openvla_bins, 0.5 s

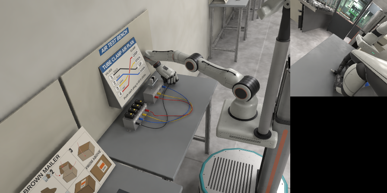R 205 -99 1964, 18 77 62, 87 17 -47, 0, tips 24 51 154, 26 81 156, 9 62 97, -14 58 86, -30 57 78. Base. Camera 1122, -13 -79 -60

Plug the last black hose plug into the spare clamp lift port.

147 121 105 128 112 116 0 129 132 127 129 125 127 128 128 128 127 128 129 128 128 128 128 128 128
